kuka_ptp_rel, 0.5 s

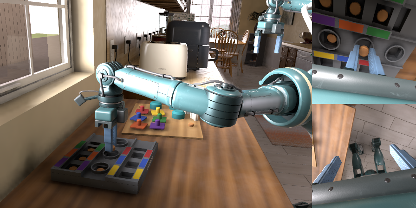R joints 146 12 -116 75 -35 97 -127, 414 -47 298, 0 0 -100, 0 -100 0, 110. L joints 76 112 -71 74 93 -97 18, 182 720 60, 0 0 -100, 82 -57 0, 22. Torso joints 246. Base. Camera -530 900 416, 87 -39 -30, -39 -92 4

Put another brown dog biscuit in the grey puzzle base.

L: PTP_REL {A1 0.14, A2 0.05, A3 -2.23, A4 0.01, A5 0.92, A6 1.88, A7 -0.13}
L: GRIP(36.6)
